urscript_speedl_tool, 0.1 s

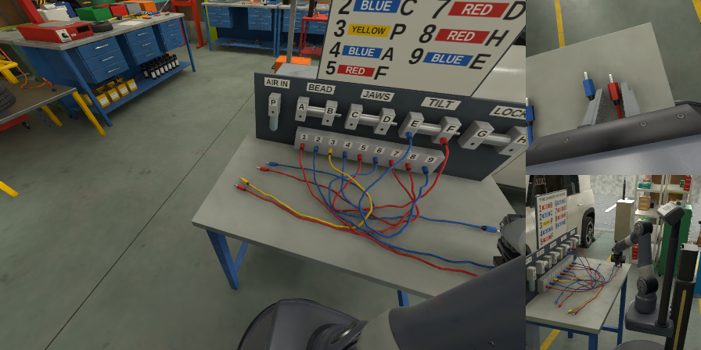R 614 514 131, 56 82 -15, -25 -1 -97, 27. Base. Camera 531, 0 73 69, 100 0 0

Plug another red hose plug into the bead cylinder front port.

speedl(in_tool([-0.010, -0.001, 0.000, 0.00, 0.00, 0.00]), a=5)
rq_move(255)
set_base([0.000, 0.000, 0.00])
